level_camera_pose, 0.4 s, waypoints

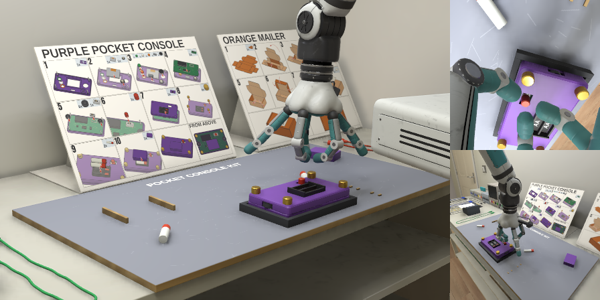R 163 343 1277, -4 100 -6, 11 -6 -99, 23, tips 0 -20 132, 113 -37 129, 12 15 132, -11 16 133, -108 -35 133. Base. Camera 424, 1 25 97, 100 -2 0
R541586569496600494511494401023t500500500i500500500m500500500r500500500l500500500 B500500500

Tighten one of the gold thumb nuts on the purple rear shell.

R542591571496600493543496410023i501500501m501500500l496498496
